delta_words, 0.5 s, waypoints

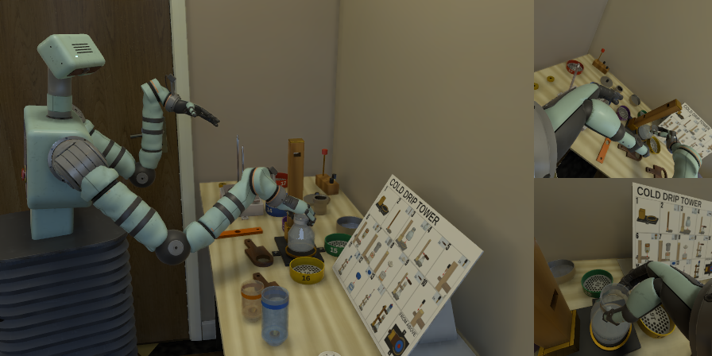R 109 643 1389, 27 82 51, 88 1 -48, 41, tips 12 5 104, 17 58 105, 4 58 105. L -198 404 1644, 61 25 -75, -64 -40 -66, 81, tips 13 10 103, 18 -89 104, 3 -90 105. Base. Camera 1570, 0 35 94, 100 0 0

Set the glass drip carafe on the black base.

R down 5 near 2 tipaway 0 close 14t501515499i500490497m500495498 L right 0 tipaway 0 B500500500
